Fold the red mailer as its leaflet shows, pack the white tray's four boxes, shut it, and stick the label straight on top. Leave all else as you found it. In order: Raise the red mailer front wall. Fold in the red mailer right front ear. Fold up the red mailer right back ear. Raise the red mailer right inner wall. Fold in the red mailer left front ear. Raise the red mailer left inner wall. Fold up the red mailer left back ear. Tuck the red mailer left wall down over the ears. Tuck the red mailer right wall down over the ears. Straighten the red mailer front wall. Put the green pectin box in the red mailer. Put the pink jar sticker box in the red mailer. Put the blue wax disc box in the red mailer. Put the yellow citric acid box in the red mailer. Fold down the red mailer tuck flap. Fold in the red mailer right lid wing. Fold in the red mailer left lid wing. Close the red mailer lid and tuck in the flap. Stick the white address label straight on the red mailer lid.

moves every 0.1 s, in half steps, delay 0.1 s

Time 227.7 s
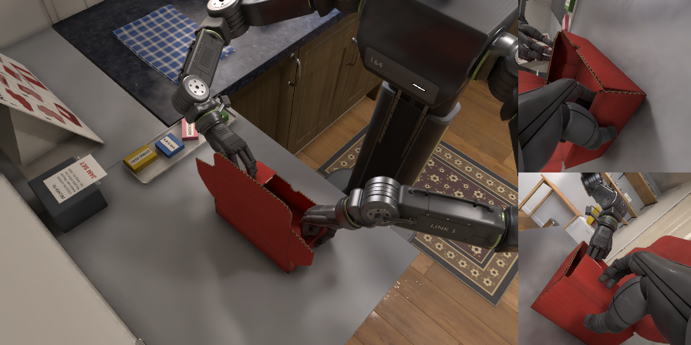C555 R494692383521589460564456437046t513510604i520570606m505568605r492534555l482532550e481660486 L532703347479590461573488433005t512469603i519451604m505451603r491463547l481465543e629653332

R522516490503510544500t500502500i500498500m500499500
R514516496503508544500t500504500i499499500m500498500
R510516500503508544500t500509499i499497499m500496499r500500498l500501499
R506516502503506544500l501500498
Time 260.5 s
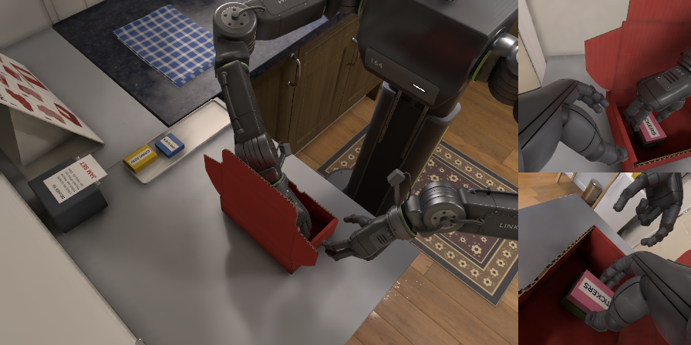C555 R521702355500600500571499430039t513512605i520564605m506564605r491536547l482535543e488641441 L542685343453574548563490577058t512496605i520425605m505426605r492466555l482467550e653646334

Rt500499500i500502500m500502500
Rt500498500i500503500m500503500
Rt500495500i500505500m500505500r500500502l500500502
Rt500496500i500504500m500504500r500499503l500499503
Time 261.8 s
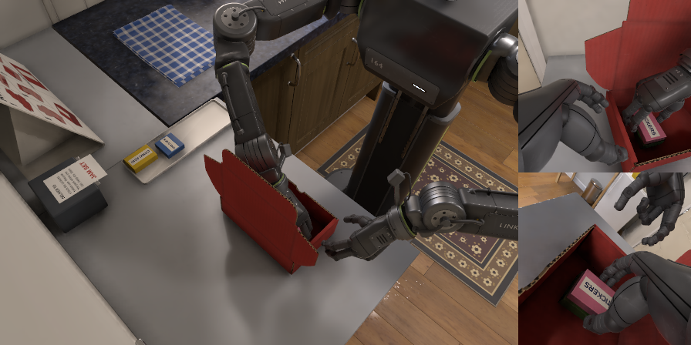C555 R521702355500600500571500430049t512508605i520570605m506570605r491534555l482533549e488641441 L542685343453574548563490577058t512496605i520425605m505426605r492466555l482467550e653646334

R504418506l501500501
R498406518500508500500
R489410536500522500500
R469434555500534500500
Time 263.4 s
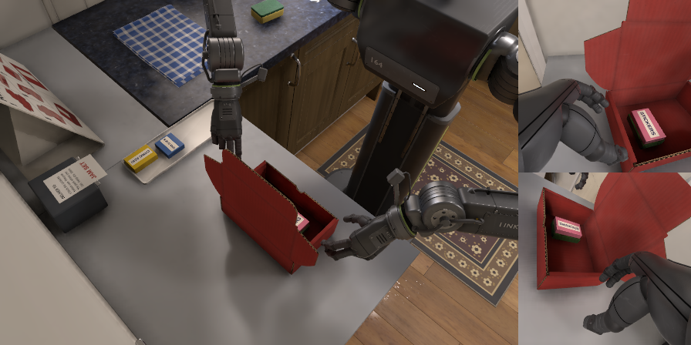C555 R487682395500600499502499400051t512508605i520571605m506571605r491534555l482533550e479622491 L542685343453574548563490577058t512496605i520425605m505426605r492466555l482467550e653646334

R435506545502546502500
R437506539502546502500
R437506535500546502500
R439506533500546502500
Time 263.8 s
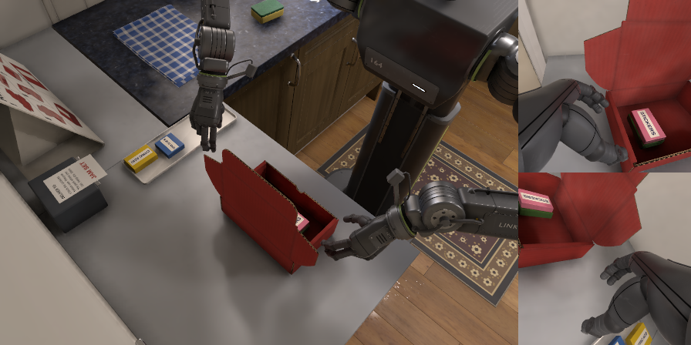C555 R474684404500600500472500404059t512504605i520575605m506575605r491534555l482533550e481624501 L542685343453574548563490577058t512496605i520425605m505426605r492466555l482467550e653646334

R439508531500546500500
R439508531500546500500
R439510531500546502500
R437520533502542502500e500504502
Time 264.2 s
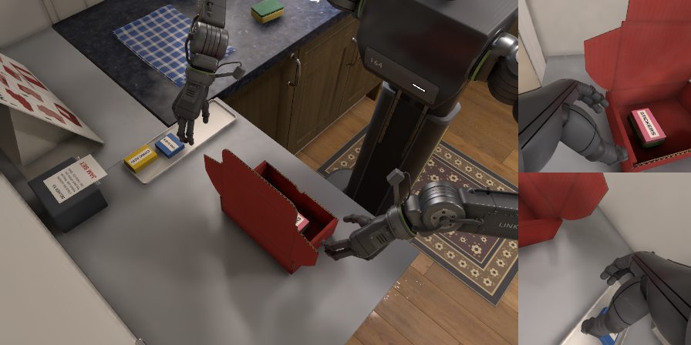C555 R464685409501600500448500415059t512504605i520575605m506575605r491534555l482533550e482626503 L542685343453574548563490577058t512496605i520425605m505426605r492466555l482467550e653646334

R433538537502536502500
R439548535500526500500
R451548527500516502500e498528504
R472536517
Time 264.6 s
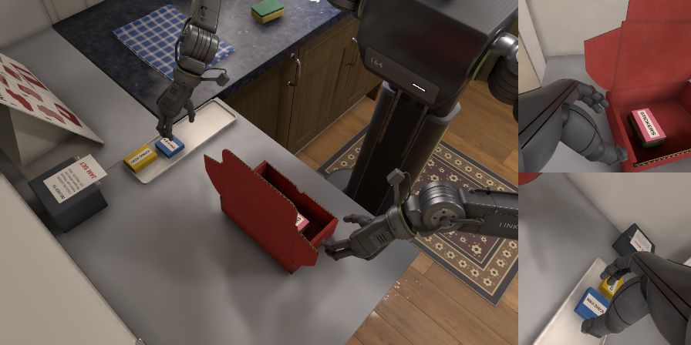C555 R454690414500600500433500426059t512504605i520575605m506575605r491534555l482533550e482627504 L542685343453574548563490577058t512496605i520425605m505426605r492466555l482467550e653646334

R488520510
hold
R500500502500500500500
hold
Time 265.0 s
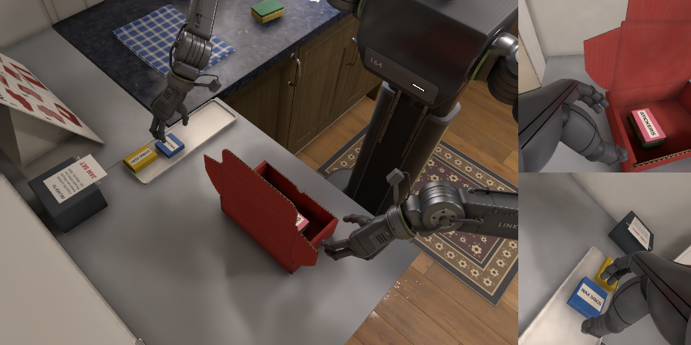C555 R450695416500600500430500428059t512504605i520575605m506575605r491534555l482533550e481630505 L541685343453574548563490577058t512496605i520425605m505426605r492466555l482467550e653646334

hold
hold
R500506500
R498518496
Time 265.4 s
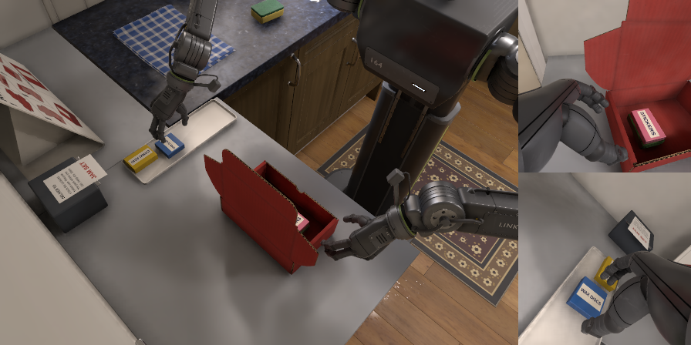C555 R450695416500600500430500428059t512504605i520575605m506575605r491534555l482533550e481630504 L542685343453574548563490577058t512496605i520425605m505426605r492466555l482467550e653646334

R492532492
R488544488
R488546488
R490542490t500501500i500498500m500497500
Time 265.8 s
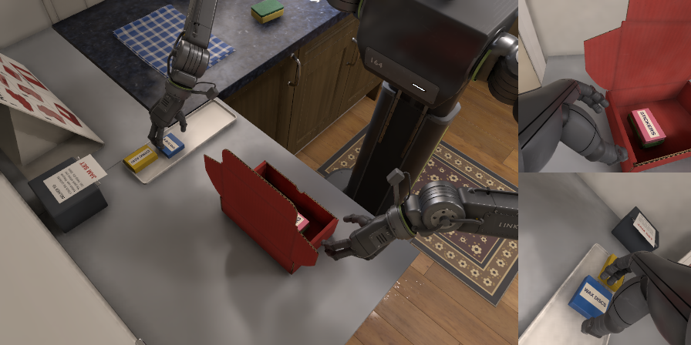C555 R448701415500600500430500428059t512504605i520575605m506575605r491534555l482533550e481632502 L542685343453574548563490577058t512496605i520425605m505426605r492466555l482467550e653646334

R496530494t500507500i500492500m500492500
R498516498t500511500i500489500m500489500
R502508502i500495500m500495500
Rt500502500i500499500m499500500
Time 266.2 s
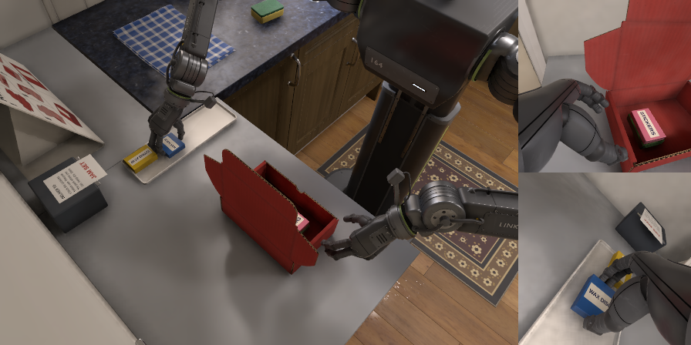C555 R447706414500600500430500428048t512508605i520569606m506569606r491534555l482533550e480634499 L542685344453574548563491577058t512496605i520425605m505426605r492466555l482467550e653646334

Rt501511499i499496500m499496499r500500499l500500498
Rt502520497i499491499m500491498r500500497
R504488504t502523497i499489499m500490498
R508474508t502523496i499487498m500488497r500500498l501500498
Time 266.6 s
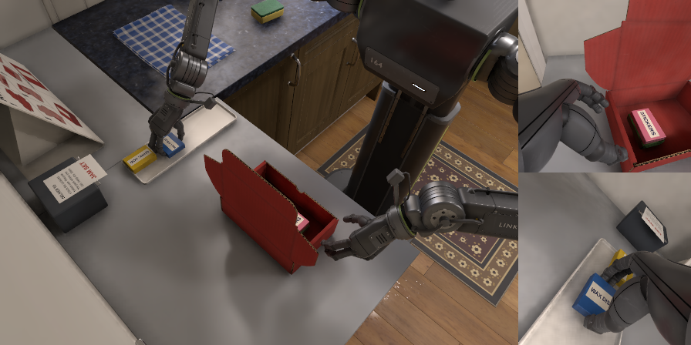C555 R447706414500600500430500428047t513509605i520569605m505569605r491534553l482533548e480634499 L542685343453574548563490577058t512496605i520425605m505426605r492466555l482467550e653646334

R514452512t502523496i499486498m500487497r500500498
R520436518r500500498l501500498
R520438518i499487498r500500498l500500498e509482528
R516452516e508486520
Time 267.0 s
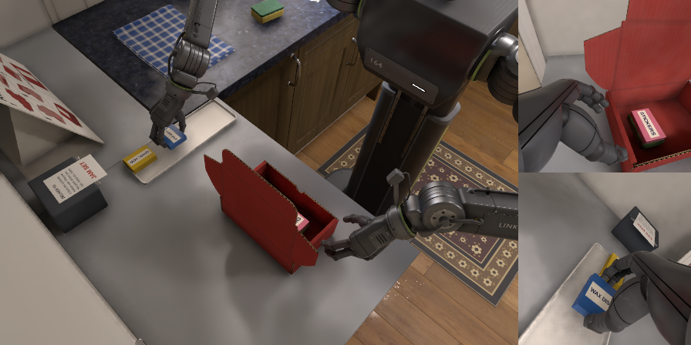C555 R449697416500600500430500428046t513509605i520568605m506568605r492534551l483533546e481632504 L542685343453574548563490577058t512496605i520425605m505426605r492466555l482467550e653646334

R510472510500498500500r500500498l500500498e504490508
hold
hold
Rt501524495r500501499l500501499
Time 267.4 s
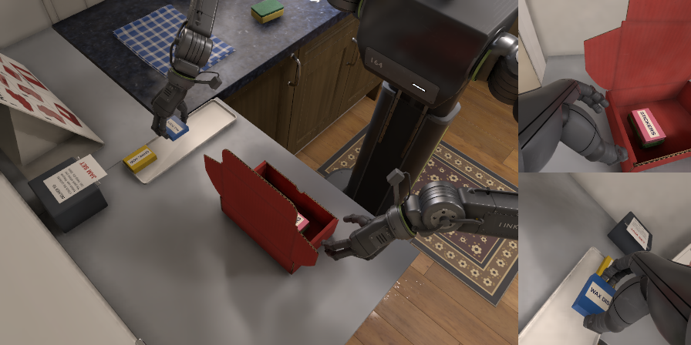C555 R450694417500600500431500428046t513509605i520568605m506568605r492534549l482533544e482630506 L541685343453574548563490577058t512496605i520425605m505426605r492466555l482467550e653646334

hold
hold
R514486492500494500500
R528474485500486500500r500501499l500501499
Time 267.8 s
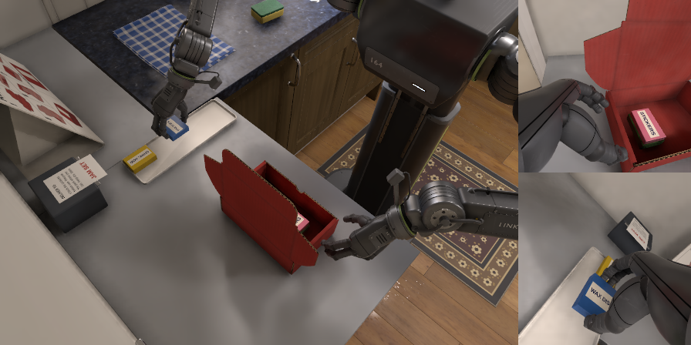C555 R451694417500600500431500428046t512509604i520568605m506568605r492535548l482534544e482630506 L542685343453574548563490577058t512496605i520425605m505426605r492466555l482467550e653646334

R549460471500472500500
R565452461500462500500
R575454455500454500500
R577464456500452500500
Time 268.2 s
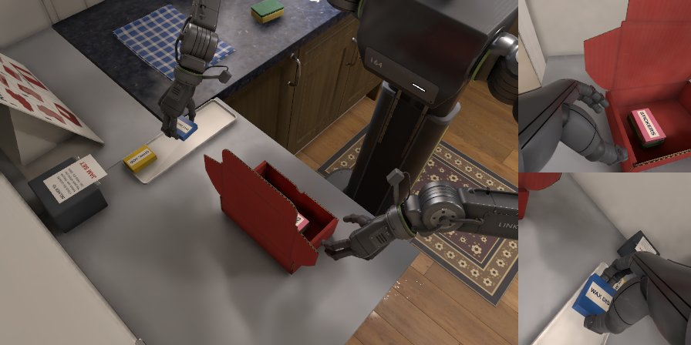C555 R460687411499600500446500416046t512509604i520568605m506568605r492536547l482535543e482628504 L542685343453574548563490577058t512496605i520425605m505426605r492466555l482467550e653646334

R579480458500452498500e495480474
R577488458500452498500
R575494459500450498500
R573496457498450500500
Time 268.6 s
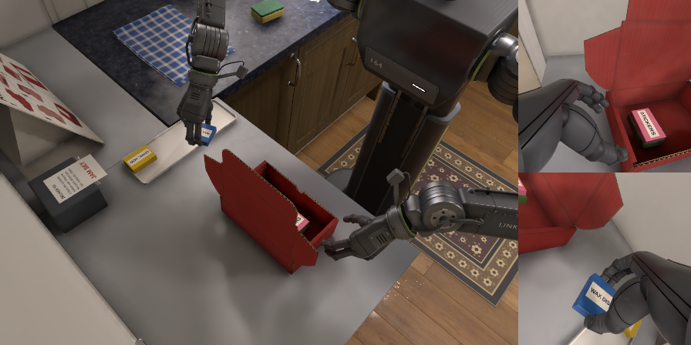C555 R473684404500600501472500404046t512509604i520568605m506568605r492536547l482535543e481625500 L542685343453574548563490577058t512496605i520425605m505426605r492466555l482467550e653646334

R571496455498450500500
R569498453498452500500
R565498451500452498500
R563498449500452498500
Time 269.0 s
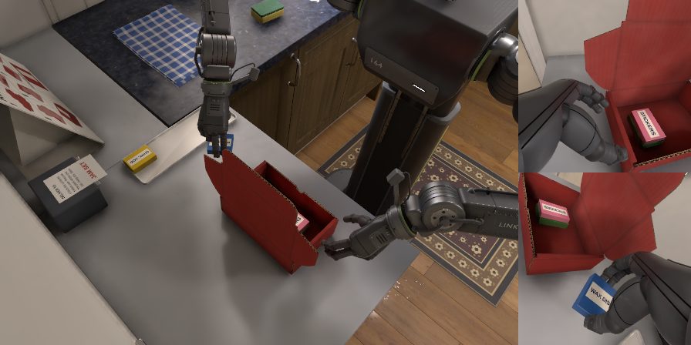C555 R484684395499600500501500400046t512509604i520568605m506568605r492536547l482535543e479624492 L542685343453574548563490577058t512496605i520425605m505426605r492466555l482467550e653646334

R563498447500452498500e493498432
R561498447498452500500e495502432
R559500447498452500500e497508428
R557502447498450500500e499516428
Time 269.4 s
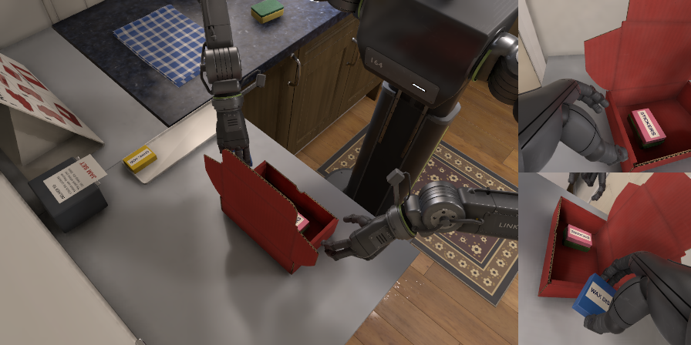C555 R494684386500600500529500404046t512509604i520568605m506568605r492536547l482535543e478625480 L542685343453574548563490577058t512496605i520425605m505426605r492466555l482467550e653646334

R553502449500450500500e504516424
R549502451500452500500
R547506453500452500500
R543514455498454498500
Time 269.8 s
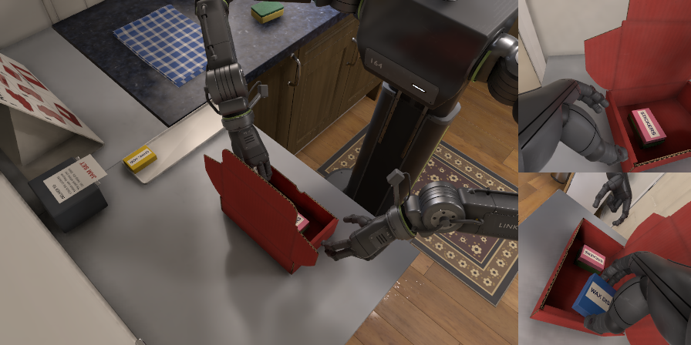C555 R502684377499600501555501417046t512509604i520568605m506568605r492536547l482535543e479627468 L542685343453574548563490577058t512496605i520425605m505426605r492466555l482467550e653646334

R535544463498460498500
R525574470498470500500
R512594482e509554462
R504598492500492500500t503524496e509550474
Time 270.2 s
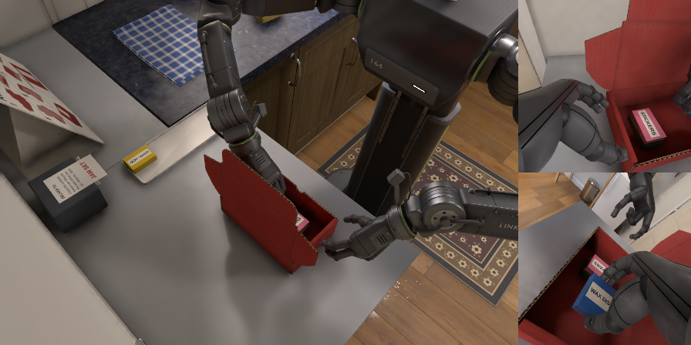C555 R507695371500600500571500429046t512509604i520568605m506568605r492536547l482535543e480636458 L542685343453574548563490577058t512496605i520425605m505426605r492466555l482467550e653646334

R500580500
R500558502t502518498i499491499m499491498
R500532504498500502500t500506500i500497500m500497500
Rt499500500i500501500m500501500
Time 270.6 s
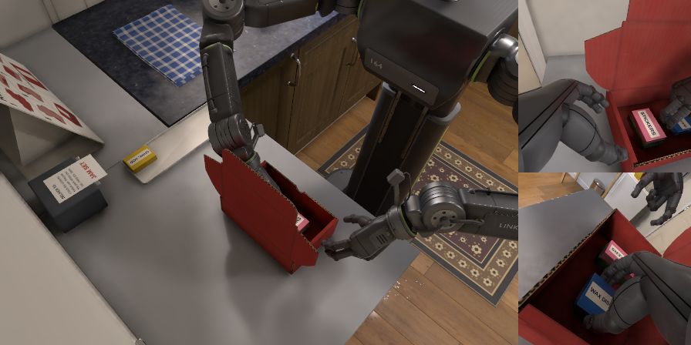C555 R507706371501600500572500430047t513508605i520568605m505568605r492536547l482535543e481642456 L542685343453574548563490577058t512496605i520425605m505426605r492466555l482467550e653646334

Rt499499500m500502500
Rt499499500i500502500m500502500
Rt500499500i500502500m500502500
Rt500495500i500506500m500505500r500500501l500500501
Rt500497500i500505500r500498503
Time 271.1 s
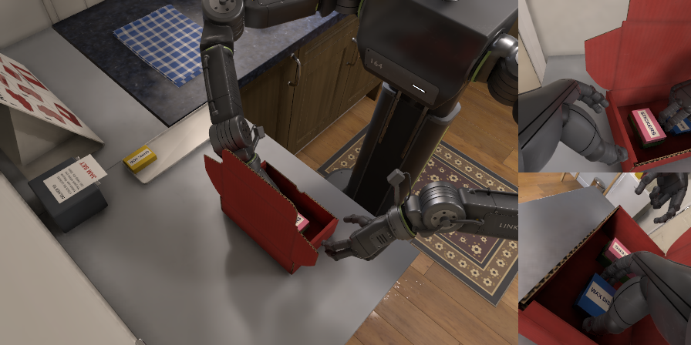C555 R507707371500600500572500430052t512506605i520571605m506571605r492536547l482535543e481642456 L542685343453574548563490577058t512496605i520425605m505426605r492466555l482467550e653646334

Ri500503500r500499505l500499503
Rr500499503l501497504
Rt500501500r500500502l501499505
Rr500500502l500500503
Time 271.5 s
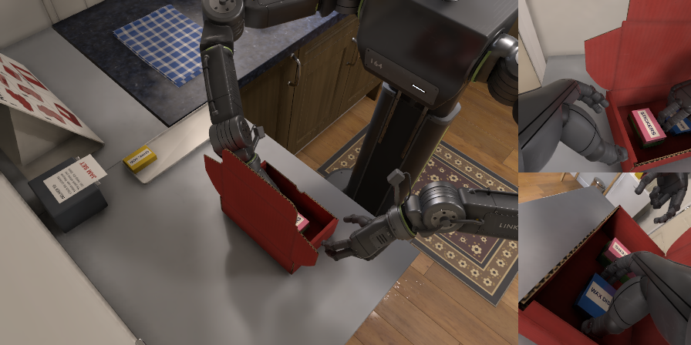C555 R507707371500600500572500430059t512503605i520575605m506575605r492534552l482533547e481642456 L542685343453574548563490577058t512496605i520425605m505426605r492466555l482467550e653646334

Rl500500502
Rr500500502
Rl500500501
R502488502r500500502
R502474502
R502450504
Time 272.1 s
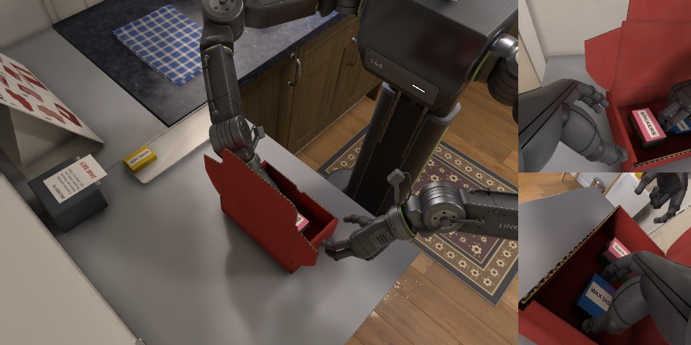C555 R507706371500600500572500430058t512504605i520575605m506575605r492534555l482533550e481641456 L542685343453574548563490577058t512496605i520425605m505426605r492466555l482467550e653646334

R502428504
R504414506e498454506
R502408506500502500500
R492414518500516500500
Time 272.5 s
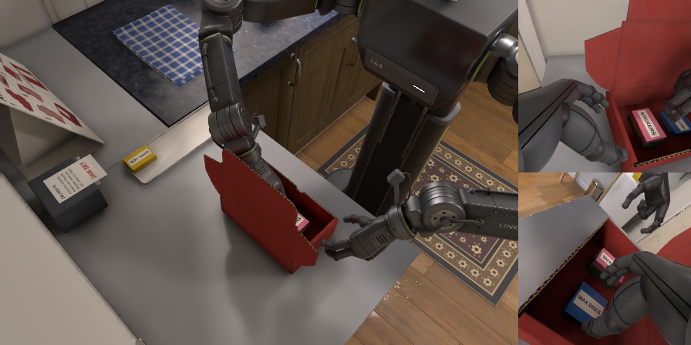C555 R507694371500600500572500430058t512504605i520575605m506575605r492534555l482533550e480634458 L542685343453574548563490577058t512496605i520425605m505426605r492466555l482467550e653646334

R477426530500530500500
R465450545500540498500
R457472553500544498500
R453488557500546498500e493474572
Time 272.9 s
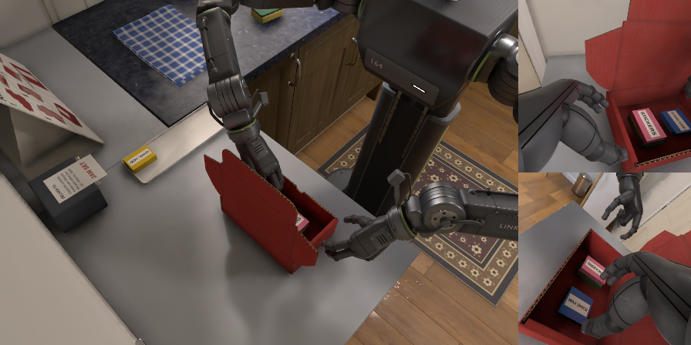C555 R503683376500600499559500419058t512504605i520575605m506575605r492534555l482533550e479628468 L542685343453574548563490577058t512496605i520425605m505426605r492466555l482467550e653646334

R453496557500546500500e495478574
R453498559500546500500e499480572
R453500559502546500500
R451500559502546500500
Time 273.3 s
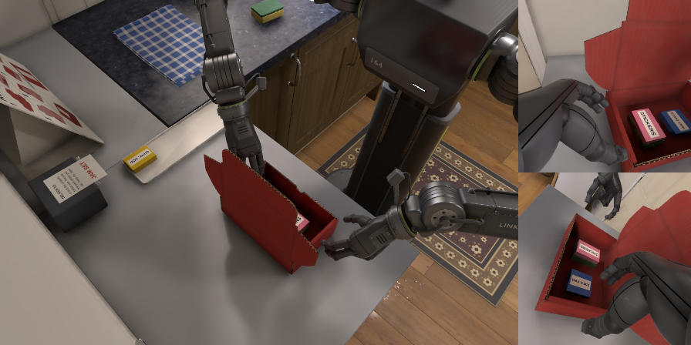C555 R495682386500600499535499406058t512504605i520575605m506575605r492534555l482533550e478624481 L542685343453574548563490577058t512496605i520425605m505426605r492466555l482467550e653646334

R449498555500546500500
R443500551500546500500
R439500547500546500500t500497500i500503500m500503500
R433502541502546500500t500491500i500508500m500509500
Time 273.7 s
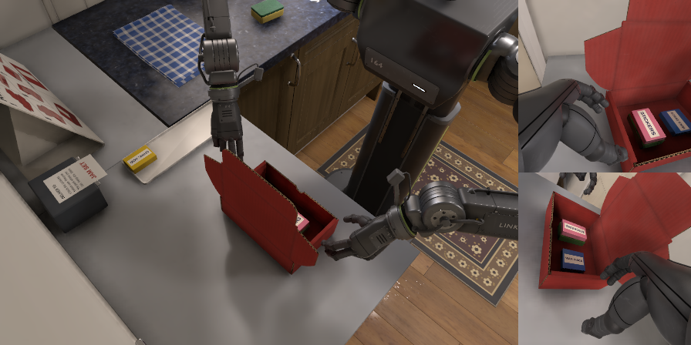C555 R486682395500600499508499400059t512504605i520575605m506575605r492534555l482533550e479624492 L542685343453574548563490577058t512496605i520425605m505426605r492466555l482467550e653646334

R427502533502546502500t500490500i500510500m500510500
R420504522500546502500e504496516
R414504514500546502500
R408504510500546500500
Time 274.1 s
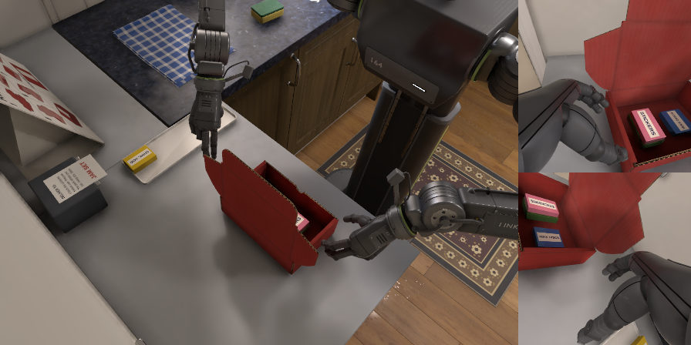C555 R473683400500600500481500402079t512493604i520586605m506585605r492534555l482533550e480624496 L542685343453574548563490577058t512496605i520425605m505426605r492466555l482467550e653646334

R404504508500546500500m500501500
R404506506500546502500
R402506506500546502500
R402506506502548502500
